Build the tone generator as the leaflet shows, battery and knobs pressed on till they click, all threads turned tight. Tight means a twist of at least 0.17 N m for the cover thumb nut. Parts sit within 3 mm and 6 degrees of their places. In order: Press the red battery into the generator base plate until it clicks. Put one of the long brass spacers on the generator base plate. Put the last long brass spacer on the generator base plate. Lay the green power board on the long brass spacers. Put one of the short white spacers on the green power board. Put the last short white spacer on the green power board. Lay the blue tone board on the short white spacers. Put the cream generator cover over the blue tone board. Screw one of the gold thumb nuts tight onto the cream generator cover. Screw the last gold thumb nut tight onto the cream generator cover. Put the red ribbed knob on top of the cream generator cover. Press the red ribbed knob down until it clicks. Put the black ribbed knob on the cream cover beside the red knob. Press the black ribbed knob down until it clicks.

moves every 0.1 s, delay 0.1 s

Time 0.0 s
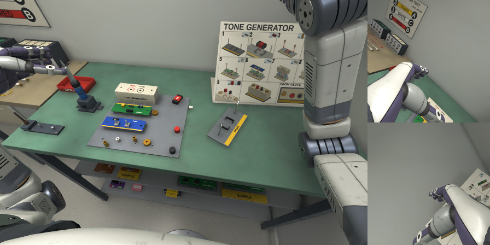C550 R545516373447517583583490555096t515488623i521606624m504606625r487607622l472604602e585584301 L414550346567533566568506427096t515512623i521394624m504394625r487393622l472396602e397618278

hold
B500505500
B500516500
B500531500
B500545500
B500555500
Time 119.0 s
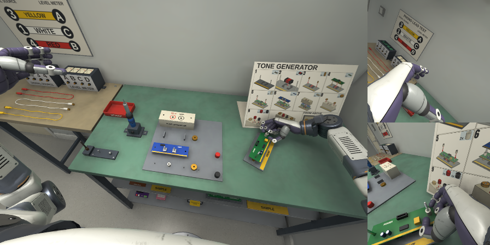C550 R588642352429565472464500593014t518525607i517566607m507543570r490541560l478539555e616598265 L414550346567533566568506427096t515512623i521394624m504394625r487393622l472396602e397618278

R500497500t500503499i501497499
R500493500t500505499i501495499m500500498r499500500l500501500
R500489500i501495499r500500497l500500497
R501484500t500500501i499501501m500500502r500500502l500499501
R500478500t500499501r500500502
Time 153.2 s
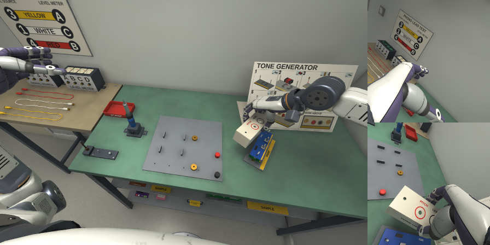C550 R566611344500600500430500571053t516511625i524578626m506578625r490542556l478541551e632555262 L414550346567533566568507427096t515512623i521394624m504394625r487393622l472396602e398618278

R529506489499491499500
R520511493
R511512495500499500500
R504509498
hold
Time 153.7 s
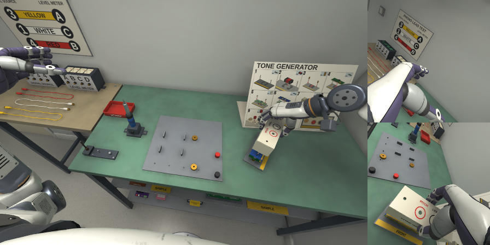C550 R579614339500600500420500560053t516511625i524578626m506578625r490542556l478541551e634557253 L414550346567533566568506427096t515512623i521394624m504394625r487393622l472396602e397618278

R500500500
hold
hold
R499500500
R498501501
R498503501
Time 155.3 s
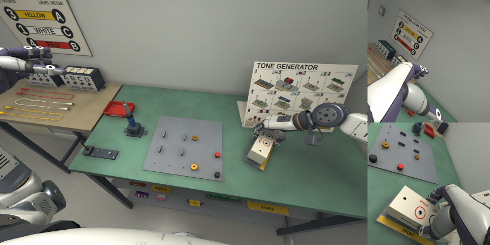C550 R579630338500600500420500560053t516511625i524578626m506578625r490542556l478541551e634562255 L414550346567533566568506427096t515512623i521394624m504394625r487393622l472396602e398618278

R500506500
R500504500
hold
R500500500
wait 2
R500502500
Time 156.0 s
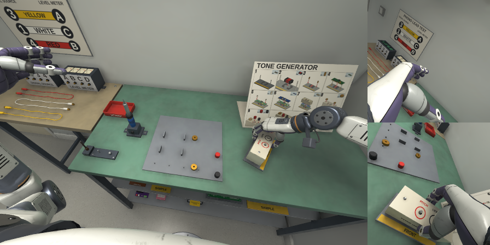C550 R579632339500600500420500560053t516511625i524578626m506578625r490542556l478541551e633563255 L414550346567533566568506427096t515512623i521394624m504394625r487393622l472396602e398618278

R500505500e499499503
R500506500
R500504501
R500503499t500522497r500501499
hold
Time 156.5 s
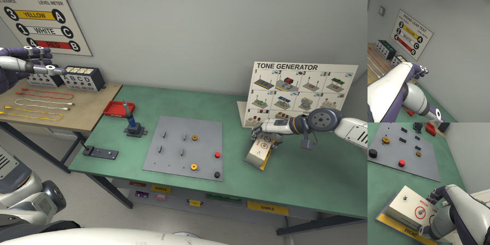C550 R579635339500600500420500560053t516511625i524578626m506578625r490542556l478541551e633563256 L414550346567533566568506427096t515512623i521394624m504394625r487393622l472396602e398618278

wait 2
Rt500517498i499492499m500492498
Rt500506500i500497500m500497500
Rt500499500i500501500m500501500
Rt500497500i500503500m500503500
Rt500496500i500505500m500505500
Rt500493500i500510500m500510500r500498504l500500503
Rt500497500i500508500m500508500l500499503
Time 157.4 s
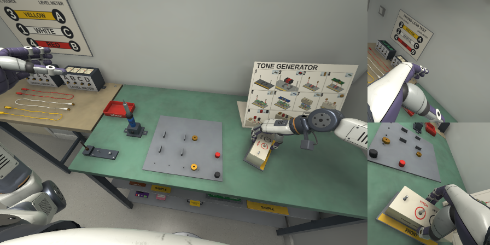C550 R579635338500600500420500560059t515507625i524581626m506581626r490543556l478541551e633563256 L414550346567533566568506427096t515512623i521394624m504394625r487393622l472396602e398618278

Rr500498507l501498506
Rt500502500i500501500m500501500r500500504
R500498501r500500504l500500503
R499494501l500500502
R498485500r500500502
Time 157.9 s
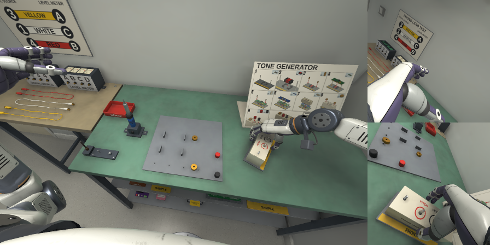C550 R579635339500600500420500560070t515505625i524589626m506589626r490541563l479539558e633563256 L414550346567533566568506427096t515512623i521394624m504394625r487393622l472396602e398618278

R495476500500499500500
R486471503500496500500r500499501l500500501
R475473505500490500500r500499501
R468482506500481500500
R465491507500472500500e485500534
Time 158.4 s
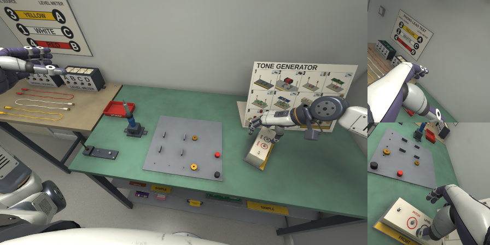C550 R573623340500600500416500554069t515505625i524589626m506589626r490540566l478539559e632561259 L414550346567533566568507427096t515512623i521394624m504394625r487393622l472396602e398618278

R459498508500468500500
R454502510500467500500
R450505510500467500500
R448507510500467500500
R448509510500468500500e453508548
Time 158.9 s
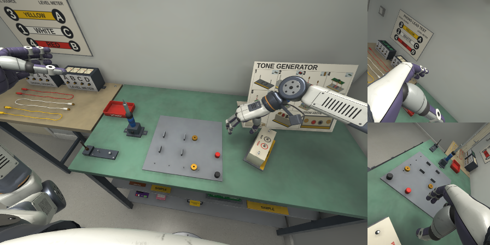C550 R551622344500600500400500502069t515505625i524589626m506589626r490540566l478539560e620564280 L414550346567533566569506427096t515512623i521394624m504394625r487393622l472396602e397618278

R449511509500468500500e448507545
R448512509500467500500e441509542
R449513509500468500500e436509538
R453512509500471500500e436507531
R460510508500475500500e441504523
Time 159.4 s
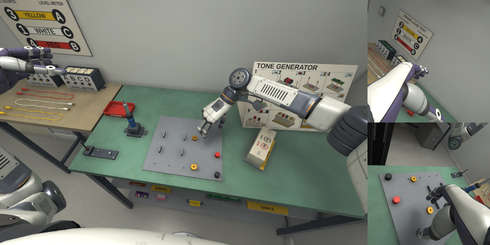C550 R524628349500600500416500446069t515505625i524589626m506589626r490540566l478539560e592569303 L414550346567533566569506427096t515512623i521394624m504394625r487393622l472396602e398618278

R470508506500480500500
R479505504501486500500
R490503502501493500500
R497501500
hold
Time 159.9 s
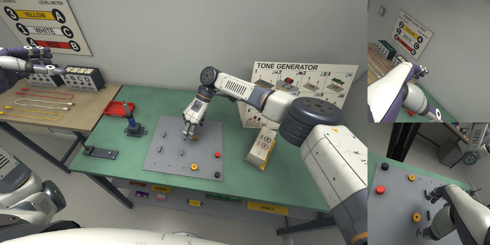C550 R510631352500600500437500422069t515505625i524589626m506589626r490540566l478539560e570570310 L414550346567533566568506427096t515512623i521394624m504394625r487393622l472396602e398618278

hold
hold
R500506501t500511500i500490500m500488500
R500512501
R501518500t500510500i500490500m500488500
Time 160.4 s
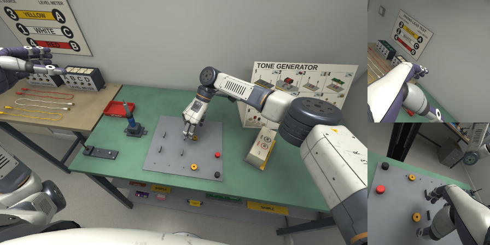C550 R510632352500600500437500422064t515507625i524587626m506586626r490540566l478539560e570570310 L414550346567533566568506427096t515512623i521394624m504394625r487393622l472396602e398618278

R500520499t500509500i500489500
R500521500t500508500i500495500m500494500
R500519500t500503500i500495500
R500514500t500501499i500497499m500498499
R500509500t501507499i500494499m500495499r500500499l501500499
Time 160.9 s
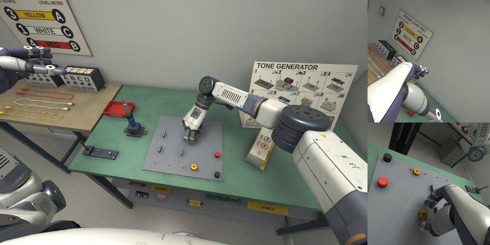C550 R510642352500600500437500423036t515522625i524573626m506572626r490540566l478539560e567576309 L414550346567533566568506427096t515512623i521394624m504394625r487393622l472396602e398618278

R500505500t500501500i500499500m500499500r499500500l501500500
Ri500501500
Rm500502500r500500501
Ri500501500
hold
Rt500506500i500496500m500495500
hold
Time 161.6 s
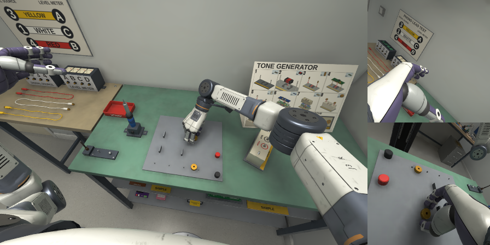C550 R510644352500600500437500422033t515523625i524571625m506571625r490540566l479539560e566577309 L414550346567533566568506427096t515512623i521394624m504394625r487393622l472396602e398618278

Rt500506500i500495500m500495500
Rt500505500i500496500m500495500
Rt500504500i500496500m500495500
Rt500499500i500495500m500500499
Ri500495500m500501499
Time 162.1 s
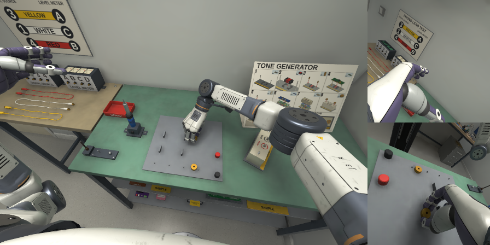C550 R510644352500600500437500422020t515529625i524564625m506564626r490540566l479539560e566577309 L414550346567533566568506427096t515512623i521394624m504394625r487393622l472396602e398618278

Rt500506498i500499499m500497499
Rt501514497i499498499m500494499r500501498l500500498
Rr500500497
R500498500t501513497i499495499m500494498r500500497l501500497
R500493500t501513496i499494498m499493497r500500497
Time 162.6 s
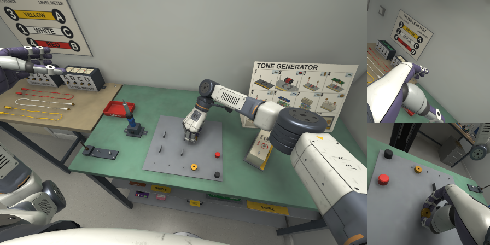C550 R510644352500600500437500423018t515531625i524563625m507564625r490540564l479539558e566577309 L414550346567533566568506427096t515512623i521394624m504394625r487393622l472396602e398618278

R504487498m499492497r500500497l501500498e510490501
R511482495r500500497l500500498
R523478490500498500500t501513496i499494498r500500497l500500498
R534474485500494500500r500500497l500500498
R542473482500491500500t501515496i499493498m500492497r500501497l500501498
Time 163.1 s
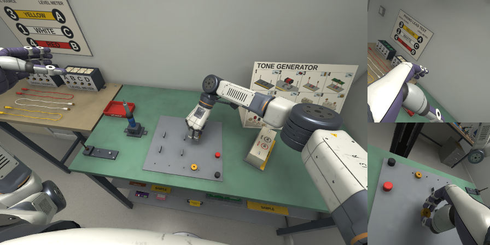C550 R515637350500600500438500422017t515531624i524563625m506563625r490540560l479539555e574573309 L414550346567533566568506427096t515512623i521394624m504394625r487393622l472396602e398618278

R545473480499491500500t502516495m500491497l500501498e543484486
R547475479499492500500t502517495i498492498e542484484
R548476479499492500500r499501499l500501499e541484481
R548479478499492500500m500491496l500501499e538485480
R550480478499491500500
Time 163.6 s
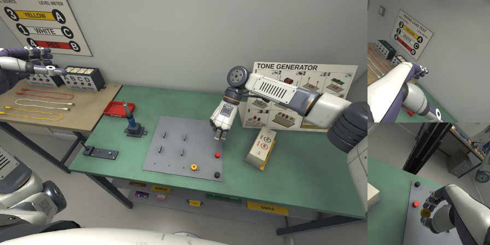C550 R538624340500600501450500413016t515531624i524563625m506563625r490541557l479541552e596565301 L414551346567533566568506427096t515512623i521394624m504394625r487393622l472396602e398618278

R550483478499491500500i499492497r500501499
R551487478499490500500
R547497479499491499500e528494474
R538511483500494499500e520499480
R525520489
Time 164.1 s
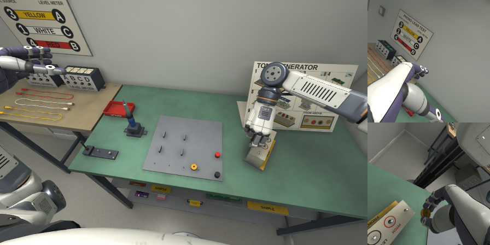C550 R563616328499600500465500406016t515531624i524562625m506563625r490542556l478541551e614560288 L414550346567533566568506427096t515512623i521394624m504394625r487393622l472396602e397618278

R512522495499499500500
R503516499
R500508500
hold
R500500500
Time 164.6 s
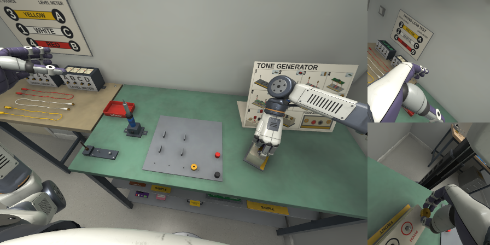C550 R570625325500600500467499406016t515531625i524562625m506563625r490542556l478541551e617563284 L414550346567533566568506427096t515512623i521394624m504394625r487393622l472396602e398618278

hold
hold
R499500501
R498500502
R498501502t500517495r500501500
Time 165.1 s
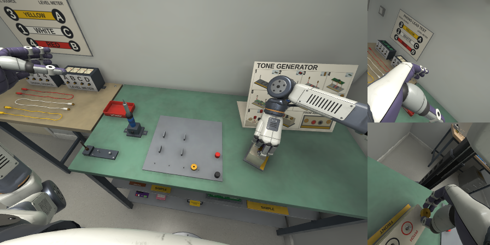C550 R570625325500600500467500406016t515531625i524562625m506563625r490542556l478541551e617563284 L414550346567533566568506427096t515512623i521394624m504394625r487393622l472396602e398618278

R499503501
R500504500
R501505499
R500506500
R500506500
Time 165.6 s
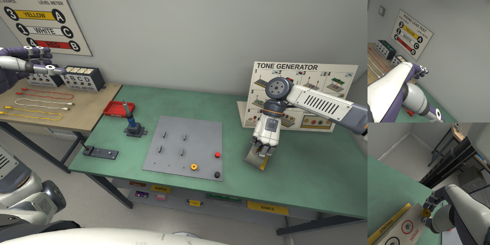C550 R570627325500600500467500406016t514531625i524562625m506563625r490543556l478541551e616564284 L414550346567533566568506427096t515512623i521394624m504394625r487393622l472396602e398618278

R500504500
hold
hold
hold
R500502500t503517495m500490496
R500503500
